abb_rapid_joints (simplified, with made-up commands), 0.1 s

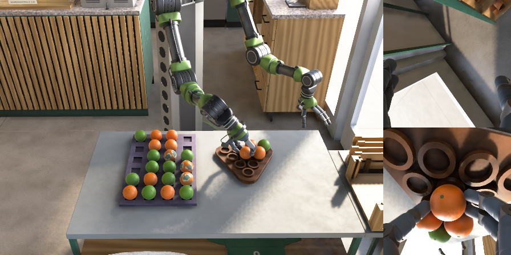R joints 17 31 77 36 -68 160, 715 -301 821, 11 36 -93, -98 -12 -16, 43, tips 0 -30 145, 12 30 147, -12 30 146. L joints 0 25 72 0 -102 0, 687 221 704, 57 0 -82, -82 0 -57, 126, tips 0 75 145, 12 -74 147, -12 -74 147. Torso joints 510. Camera 1500 -1181 1781, -64 50 -59, 62 79 -1
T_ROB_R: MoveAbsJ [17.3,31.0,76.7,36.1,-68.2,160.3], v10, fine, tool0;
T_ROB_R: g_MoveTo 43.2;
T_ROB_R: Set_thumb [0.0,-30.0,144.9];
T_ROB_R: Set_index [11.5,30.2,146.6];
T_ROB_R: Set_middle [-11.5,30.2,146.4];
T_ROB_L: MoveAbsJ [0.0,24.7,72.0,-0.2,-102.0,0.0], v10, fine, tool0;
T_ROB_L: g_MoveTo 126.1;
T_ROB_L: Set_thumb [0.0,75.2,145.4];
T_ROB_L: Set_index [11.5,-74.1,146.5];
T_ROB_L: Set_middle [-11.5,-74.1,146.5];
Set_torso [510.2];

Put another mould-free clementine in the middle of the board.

T_ROB_R: MoveAbsJ [17.4,31.0,77.0,36.0,-68.5,160.5], v20, fine, tool0;
T_ROB_R: g_MoveTo 28.3;
T_ROB_R: Set_thumb [0.0,-29.0,144.9];
T_ROB_R: Set_index [11.5,28.2,146.6];
T_ROB_R: Set_middle [-11.5,28.2,146.4];
